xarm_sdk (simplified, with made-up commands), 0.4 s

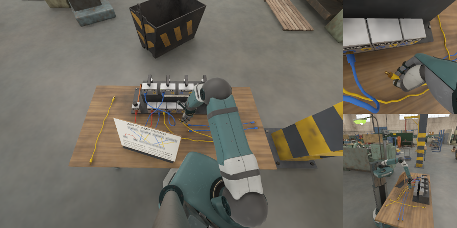R 373 355 898, -58 21 -79, 73 -31 -61, 9, tips 15 37 123, 22 60 125, 4 60 125. Base. Head 34 63. Camera -8 208 1811, 38 25 -89, 55 -83 0
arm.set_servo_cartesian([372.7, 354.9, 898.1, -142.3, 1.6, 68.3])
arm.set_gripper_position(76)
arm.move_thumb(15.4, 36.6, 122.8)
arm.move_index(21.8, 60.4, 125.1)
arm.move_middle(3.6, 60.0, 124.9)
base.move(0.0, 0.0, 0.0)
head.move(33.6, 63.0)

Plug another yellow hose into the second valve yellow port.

arm.set_servo_cartesian([381.1, 400.4, 886.4, -143.7, 4.6, 38.3])
arm.set_gripper_position(0)
arm.move_thumb(17.5, 55.6, 115.8)
arm.move_index(19.7, 44.4, 119.1)
arm.move_middle(3.9, 53.5, 122.4)
base.move(0.1, 0.0, 0.0)
head.move(33.5, 63.0)
